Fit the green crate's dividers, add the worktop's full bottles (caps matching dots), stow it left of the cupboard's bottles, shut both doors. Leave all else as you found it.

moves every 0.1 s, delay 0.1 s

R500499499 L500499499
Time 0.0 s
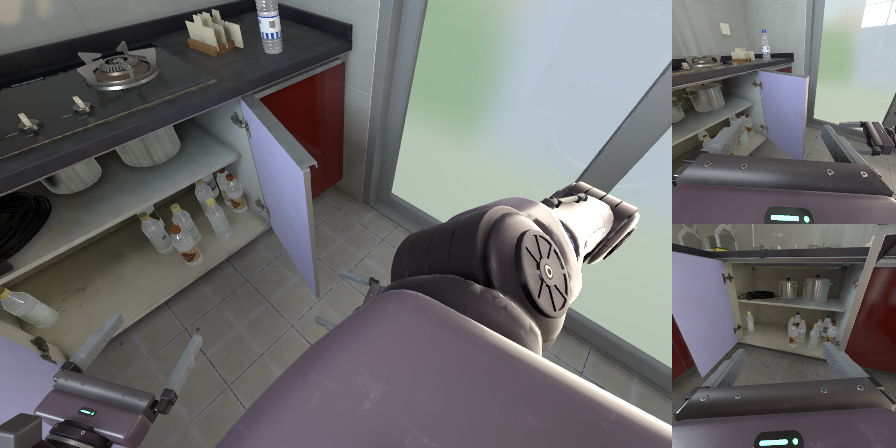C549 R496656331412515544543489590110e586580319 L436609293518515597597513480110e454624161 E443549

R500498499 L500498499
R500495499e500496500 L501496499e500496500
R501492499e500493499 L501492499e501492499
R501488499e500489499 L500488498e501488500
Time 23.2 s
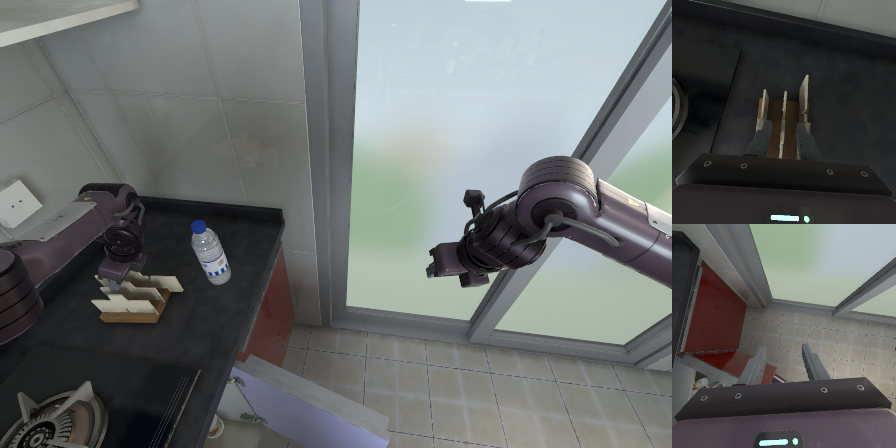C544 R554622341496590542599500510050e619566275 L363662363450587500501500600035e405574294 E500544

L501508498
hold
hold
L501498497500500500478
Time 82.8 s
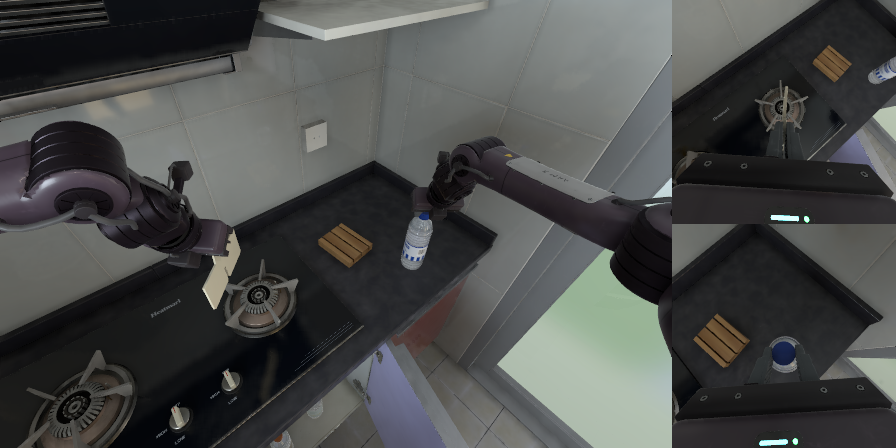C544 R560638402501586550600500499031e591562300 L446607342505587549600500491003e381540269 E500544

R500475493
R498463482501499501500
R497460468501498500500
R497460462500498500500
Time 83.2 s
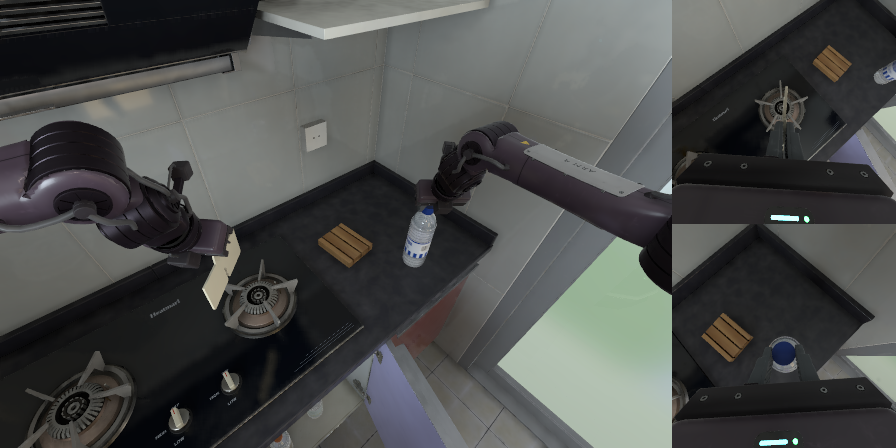C544 R560626394500586550600500500031e599556295 L446607342505587549600500491003e381540268 E500544

R496462462500498500500
R496464463500498500500
R496464464e516486484
R496464464500498500500e514485485
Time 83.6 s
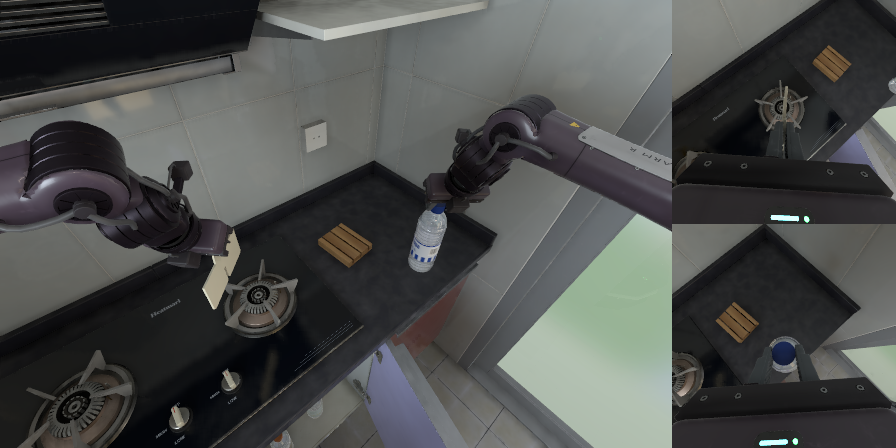C544 R558610378499586550600500503031e608550288 L446607342505587549600500491003e381540269 E500544

R496463463500498500500e512477484
R496462463500498500500e510470483
R496463462500498500500e509469481
R496464463e507469480
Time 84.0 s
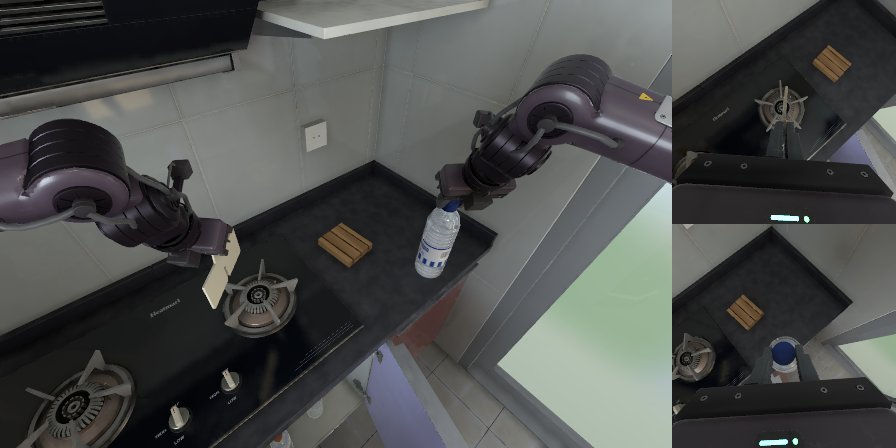C544 R556595362497586550600500506031e614539279 L446607342505587549600500491003e381539269 E500544

R496464463500498500500e505469478
R496464463e504470476
R497464464500498500500e503472475
R497468467e502476477
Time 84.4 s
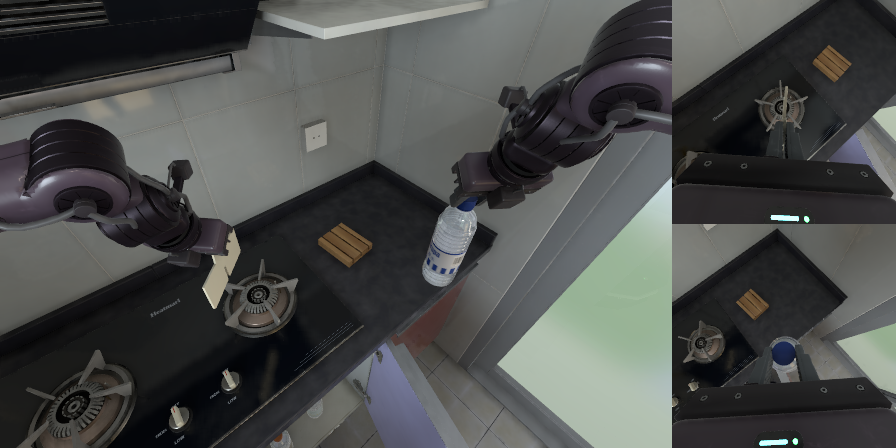C544 R555580346496587550600500509031e617526268 L446607342505587549600500491003e381539269 E500544

R497473473500499500500e500480480
R498480481e499485486
R498486488e500491491
Re499495496
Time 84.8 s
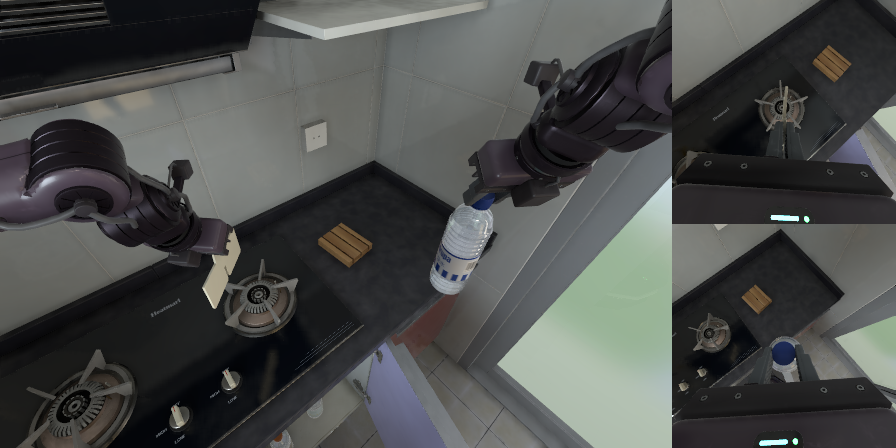C544 R554572338495587550599500510031e617520261 L446607343505587549600500491003e381540270 E500544

R500496498
hold
hold
hold
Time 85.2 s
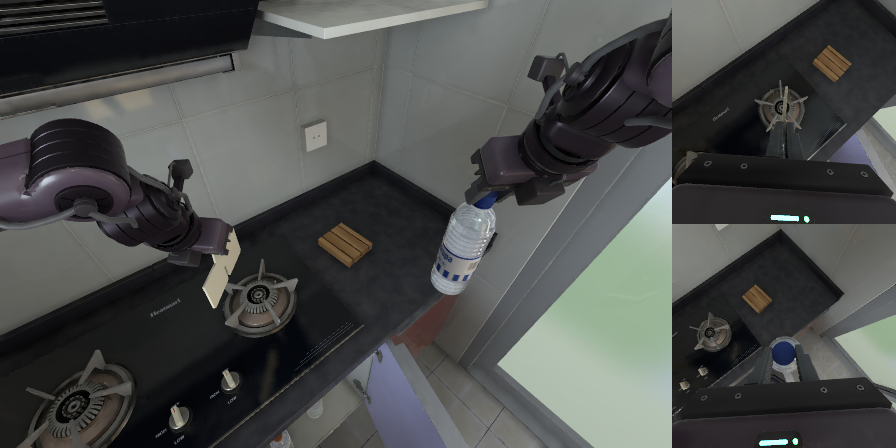C544 R554572337495587550600500510031e617519260 L446607342504587549600500491003e381539269 E500544

B497498502
B491495506
R500498497 B483491510
B477487514
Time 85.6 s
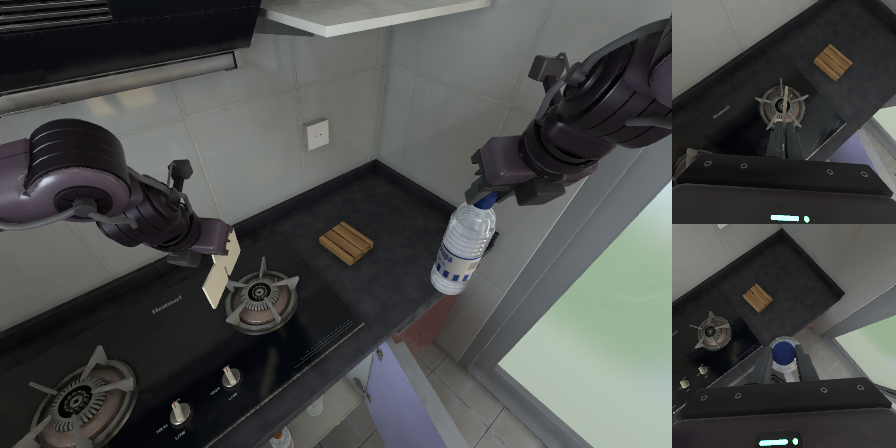C544 R554572337495587549600500510031e618519259 L447607341505587549600500491003e381539268 E500544

B471483518
B465480521
B460477524
B456474527
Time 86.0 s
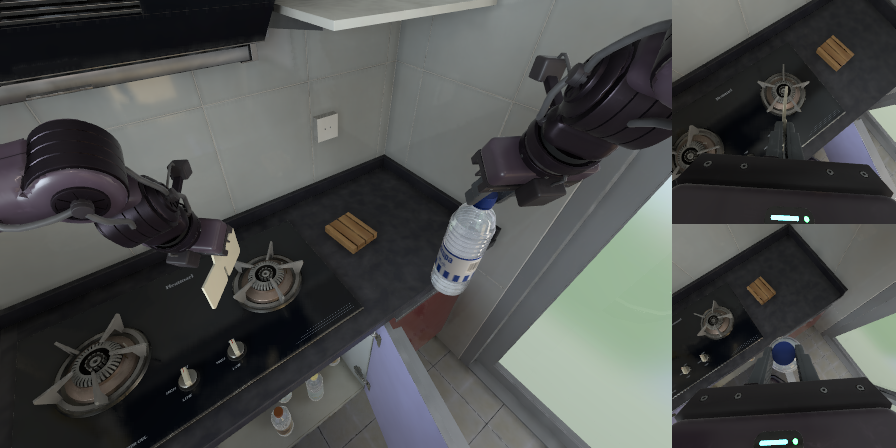C544 R554571337495587550600500510031e618519260 L446607342505587549600500491003e381539269 E500544

B452471530
B448469533
B445468534
B443466535
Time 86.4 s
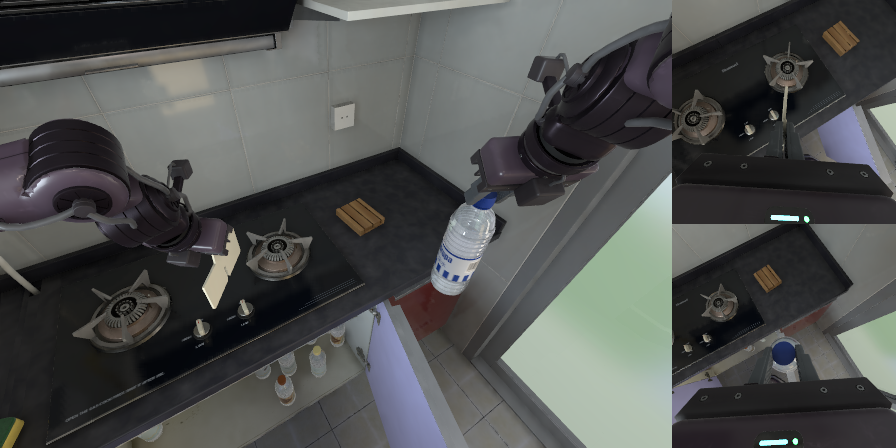C544 R554572337495587550600500510031e617519260 L446607342505587549600500491003e381539269 E500544

B442465536
B441464537
B441464537
B442465537
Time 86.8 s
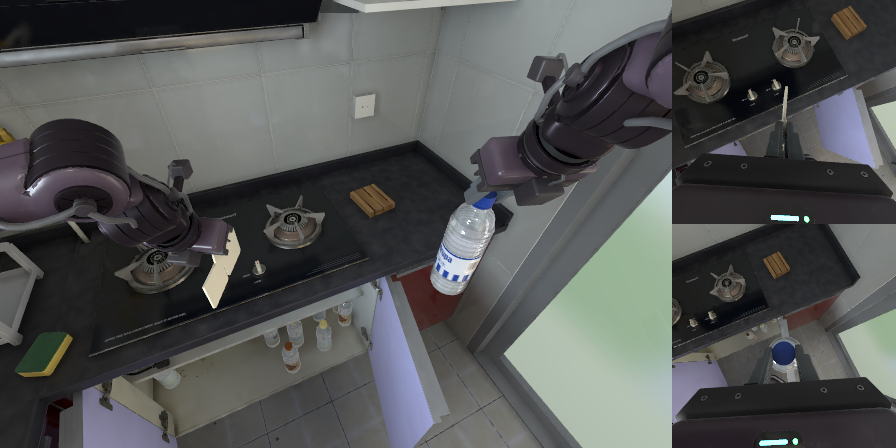C544 R554572338495587550600500510031e617519261 L446607342505587549600500491003e381539270 E500544

B443466536
B445467534
B448469532
B451472530
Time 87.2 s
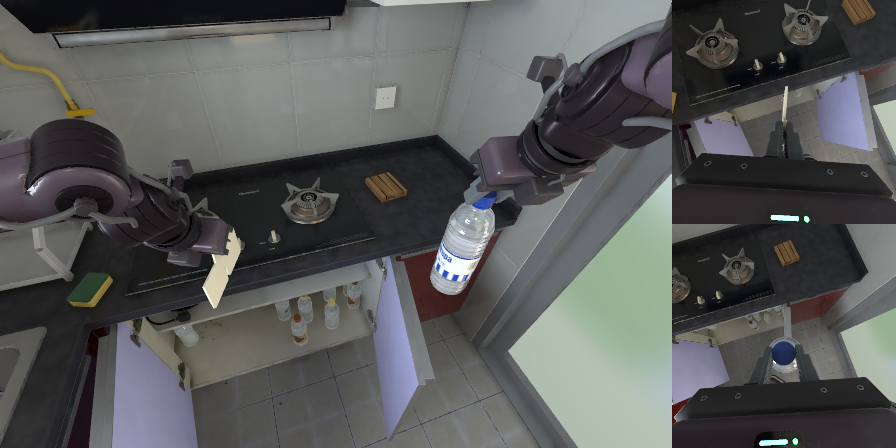C544 R554572338495587550600500510031e617519261 L446607343505587549600500491003e381540270 E500544

B455474528
B460476525
B465480522
B471483518
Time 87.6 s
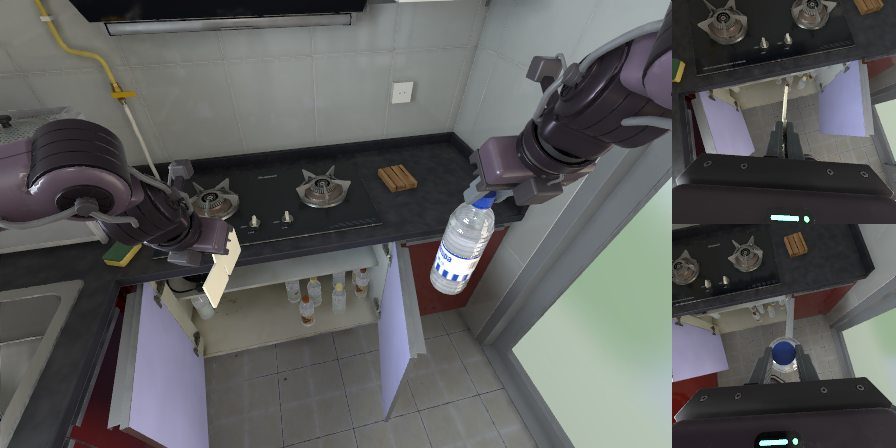C544 R554572338495587550600500510031e617519262 L446607343504587549600500491003e381540271 E500544

R499498499501500500500 B477487514
B483491510
B489494506
B496498503
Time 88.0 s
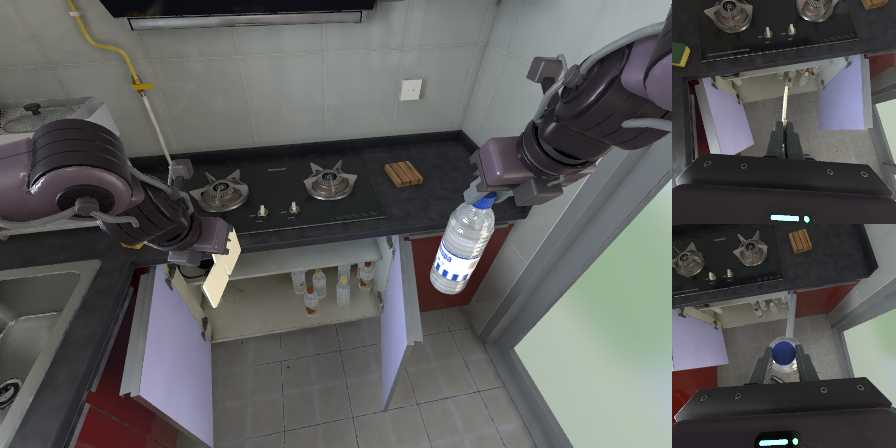C544 R554572338495586550600500510031e617520262 L446607343504587549600500491003e381540271 E500544

B499501504
B499504509
B498507516
B497511523
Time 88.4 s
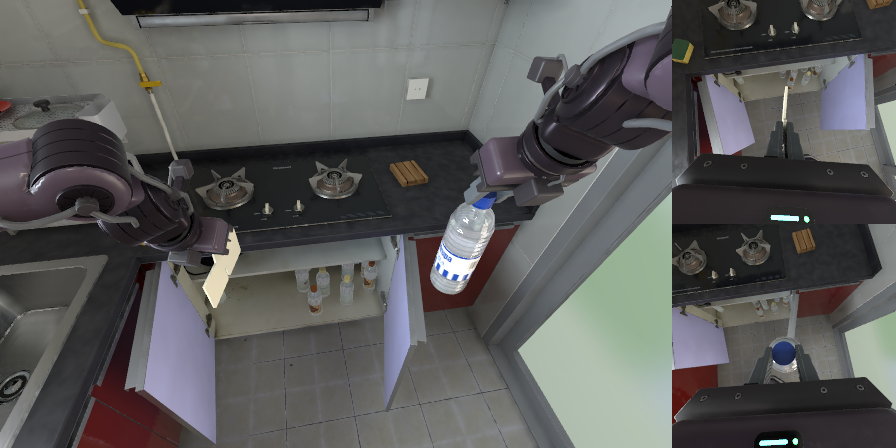C544 R554572337495586550600500510031e616520260 L446607342504587549600500491003e380539269 E500544

B495514529
B494516535
B493518541
B493520546
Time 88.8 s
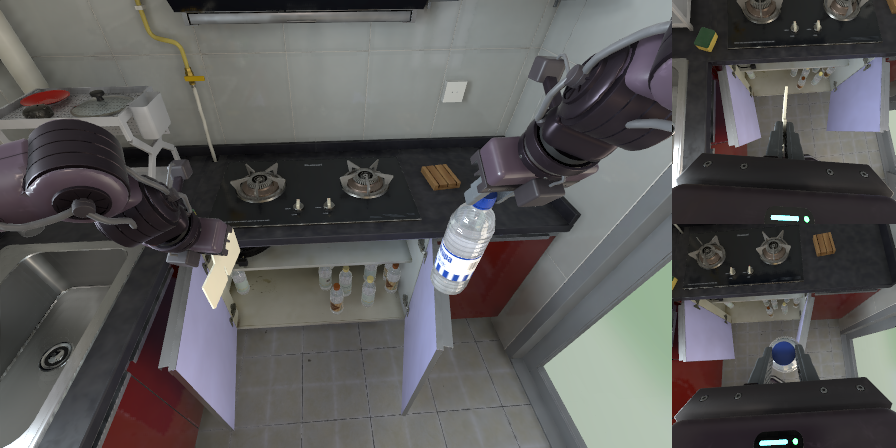C544 R554572337495586550599500510031e617520260 L446607342504587549600500491003e381539269 E500544

B492523552
B491525557
B489527562
B489529566
